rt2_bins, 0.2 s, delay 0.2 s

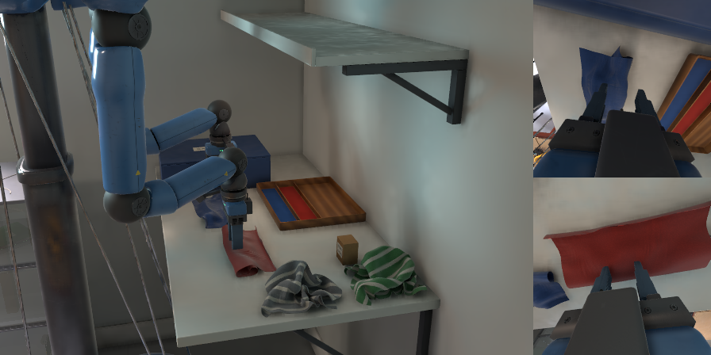R 329 -68 29, 1 0 -100, -8 -100 0, 43. L 370 254 80, 0 0 -100, 100 -8 0, 51. Base. Camera 14 -1373 709, 28 89 -35, 95 -30 -1

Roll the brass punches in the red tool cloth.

0 119 129 128 128 128 128 138 128 128 128 128 128 128 116 128 128 128
